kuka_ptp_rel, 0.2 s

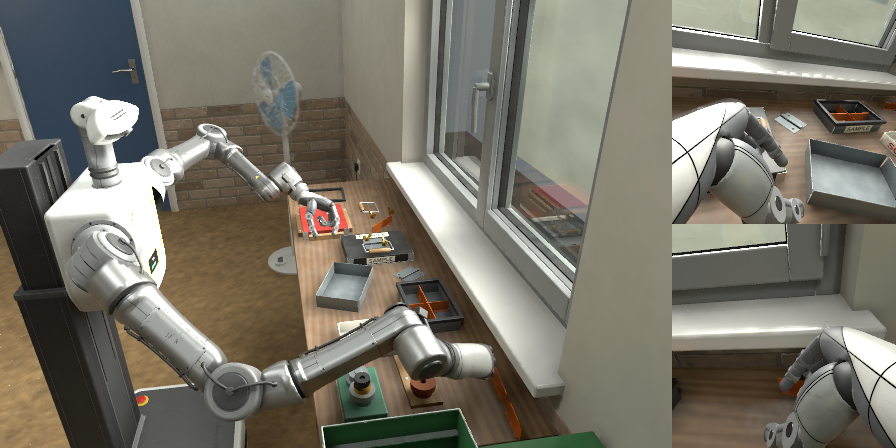R joints 44 43 -13 71 66 -57 32, 827 -368 69, 16 62 -77, 98 -19 4, 24, tips 14 22 134, 16 79 136, 7 47 80, -11 43 71. L joints 44 84 -63 129 45 -21 97, 579 217 110, 0 -71 -70, -100 0 0, 24, tips 14 -23 135, 16 -79 135, 7 -47 80, -11 -44 71. Torso joints 543. Base. Camera 472 -1196 837, 9 89 -44, 99 -12 -4

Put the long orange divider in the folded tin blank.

R: PTP_REL {A1 0.28, A2 0.21, A3 0.19, A4 -1.42, A5 0.31, A6 1.36, A7 -2.76}
R: GRIP(22.3)
R: SET_thumb({thumb_x 0.2, thumb_y 1.0, thumb_z 0.0})
R: SET_index({index_x -0.2, index_y -3.8, index_z -0.6})
L: GRIP(24.1)
